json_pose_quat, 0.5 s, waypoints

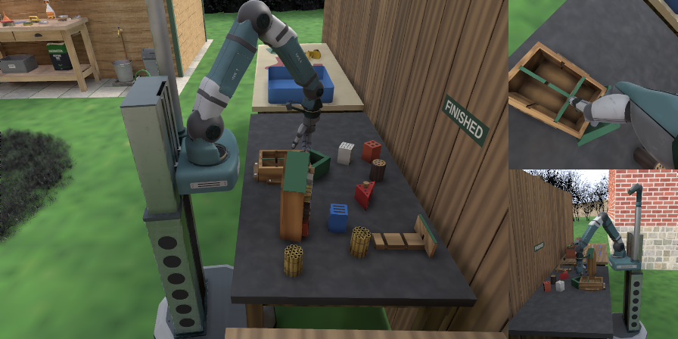R 422 171 939, -17 -57 -80, 24 77 -59, 0, tips 64 48 112, 20 48 122, 5 48 120. Base. Camera 141 -942 1599, 6 83 -55, 100 -9 -3
{"arm": {"position": [0.422, 0.171, 0.939], "rotation": [0.042, -0.143, -0.939, 0.310], "gripper": 0.000, "thumb": [0.064, 0.048, 0.112], "index": [0.020, 0.048, 0.122], "middle": [0.005, 0.048, 0.120]}, "base": [0.000, 0.000, 0.000]}

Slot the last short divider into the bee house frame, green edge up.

{"arm": {"position": [0.508, 0.055, 0.948], "rotation": [0.032, -0.179, -0.935, 0.305], "thumb": [0.062, 0.047, 0.113]}}
